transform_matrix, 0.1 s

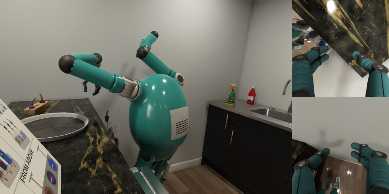R 440 -240 1390, 68 0 -73, -1 -100 -1, 50, tips 0 -34 146, 12 33 147, -12 33 147. L 353 293 1125, 16 13 -98, 86 48 20, 56, tips 0 37 145, 12 -36 147, -12 -36 147. Base. Camera -767 849 1373, 70 -69 -22, -69 -72 5
right matrix: 0.733 -0.013 0.680 0.440 -0.015 -1.000 -0.003 -0.240 0.680 -0.008 -0.733 1.390; gripper: 0.050; thumb: 0.000 -0.034 0.146; index: 0.012 0.033 0.147; middle: -0.012 0.033 0.147
left matrix: -0.493 0.856 0.155 0.353 0.870 0.477 0.130 0.293 0.037 0.199 -0.979 1.125; gripper: 0.056; thumb: 0.000 0.037 0.145; index: 0.012 -0.036 0.147; middle: -0.012 -0.036 0.147
base: 0.000 0.000 0.000

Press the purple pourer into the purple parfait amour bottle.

right gripper: 0.051
left matrix: -0.321 0.921 0.222 0.369 0.942 0.286 0.176 0.336 0.099 0.265 -0.959 1.162
